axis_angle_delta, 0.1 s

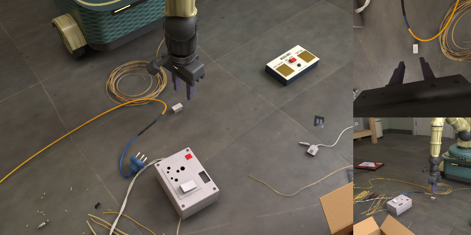R 444 -55 89, 0 1 -100, -99 -15 0, 39. Camera 950 -416 776, -51 33 -79, 59 80 -4

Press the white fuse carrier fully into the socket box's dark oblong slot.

position: -0.9 -1.3 -1.0; rotation: 0.00 0.00 -1.00 9.5
